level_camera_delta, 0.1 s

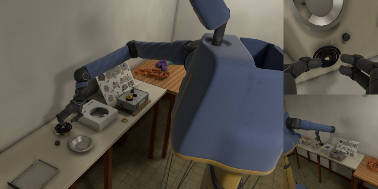R -399 992 1262, -40 92 6, -68 -25 -68, 41, tips 0 -32 159, 15 31 160, -15 31 160. Base. Camera 1108, 4 51 86, 100 -8 0

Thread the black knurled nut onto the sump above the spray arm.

R476509456491516480499t500500500i500500500m500500500 B500500500
